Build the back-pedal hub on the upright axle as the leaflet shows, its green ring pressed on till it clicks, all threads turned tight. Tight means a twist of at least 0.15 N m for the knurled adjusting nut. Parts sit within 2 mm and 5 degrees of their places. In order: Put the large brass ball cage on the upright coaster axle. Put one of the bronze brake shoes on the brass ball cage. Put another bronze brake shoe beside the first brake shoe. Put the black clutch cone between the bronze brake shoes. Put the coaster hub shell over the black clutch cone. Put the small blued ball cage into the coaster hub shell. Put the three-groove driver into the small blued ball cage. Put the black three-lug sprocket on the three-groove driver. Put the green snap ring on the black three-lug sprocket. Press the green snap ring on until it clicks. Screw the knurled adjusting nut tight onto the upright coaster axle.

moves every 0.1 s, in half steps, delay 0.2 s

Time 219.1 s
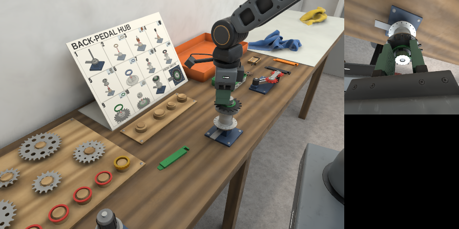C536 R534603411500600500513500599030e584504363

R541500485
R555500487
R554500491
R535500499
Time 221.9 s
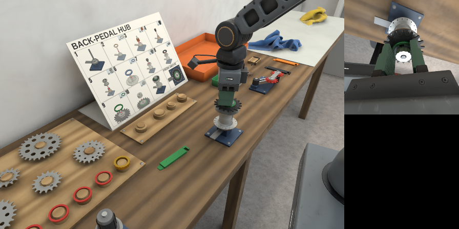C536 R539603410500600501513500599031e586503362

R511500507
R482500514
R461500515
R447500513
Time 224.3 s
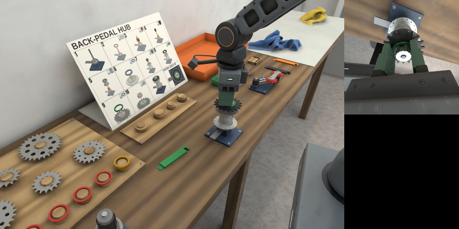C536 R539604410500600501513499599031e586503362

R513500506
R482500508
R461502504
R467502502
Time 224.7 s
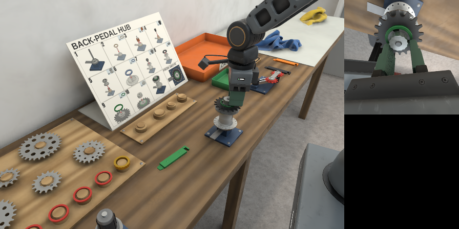C536 R544604410500600500513500599031e589502360

R487500500
hold
hold
R498500501500500500494
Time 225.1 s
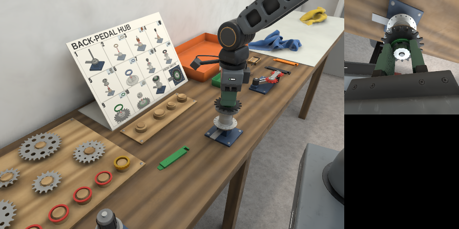C536 R539604410500600500513500599030e586503362

hold
R500500500500500500494
hold
R500500500500500500494
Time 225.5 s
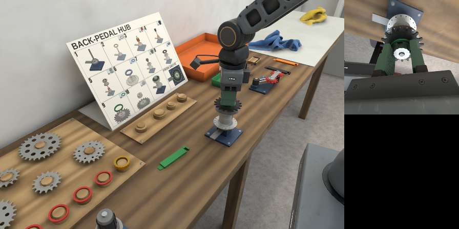C536 R539604410500600500513500599029e586503362

hold
R500500500500500500494
hold
R500500500500502500500
R500500500500518500500
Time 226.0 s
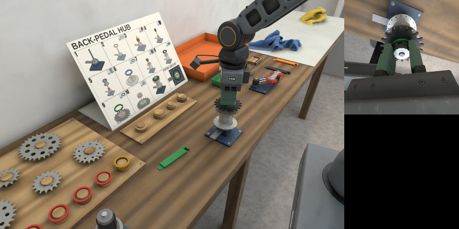C536 R539604410500600500513500599027e586503362

R500500500500538500500
R500500500500548500500
R500500500500546500500
R502500499500530500500
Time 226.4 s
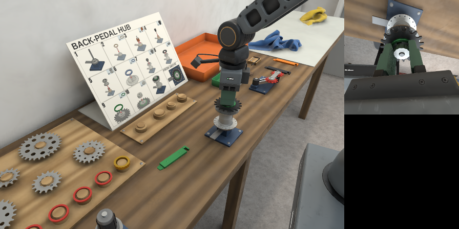C536 R539604410500600500526500597027e586503362

hold
hold
R500500500500500500512
hold
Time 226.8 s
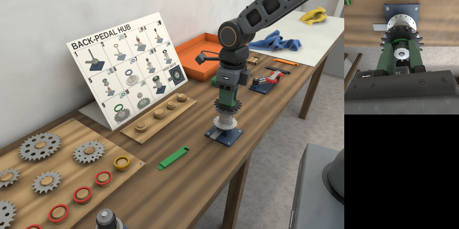C536 R539604410500600500547500589026e587503362

hold
hold
R500496500500498500494
R500472500
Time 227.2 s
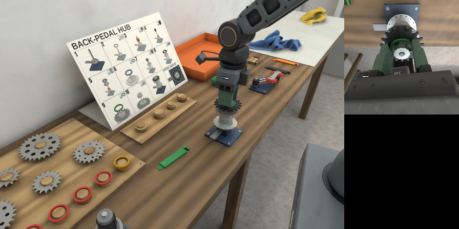C536 R539604410500600500547500588038e586503362

R500444500500500500495
R500430500
R498428501500500500510
R498430501500500500510
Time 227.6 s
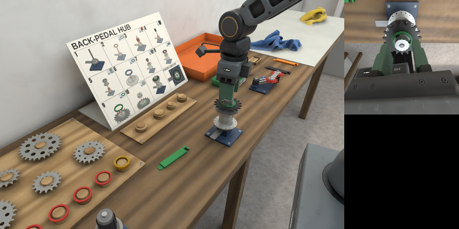C536 R539598410500600500546500589038e589502359

R500434500
R500458500
hold
hold
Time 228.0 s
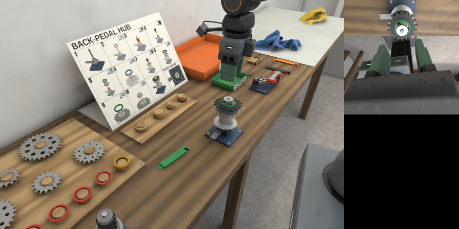C536 R539582410499600501546500589043e594500354

hold
hold
hold
hold
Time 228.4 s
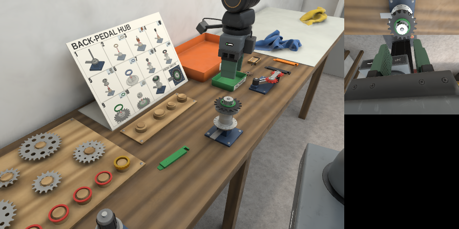C536 R539581410500600500546500589042e594500354

hold
hold
hold
hold
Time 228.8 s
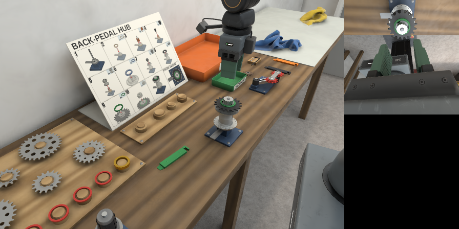C536 R539581410500600500546500589042e594500354

hold
hold
hold
hold
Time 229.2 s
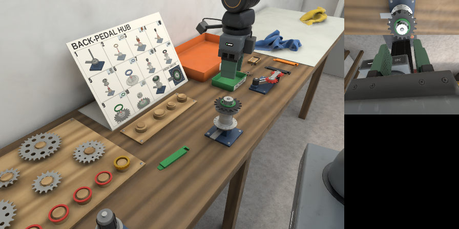C536 R539581410500600500546500589042e594500354

done
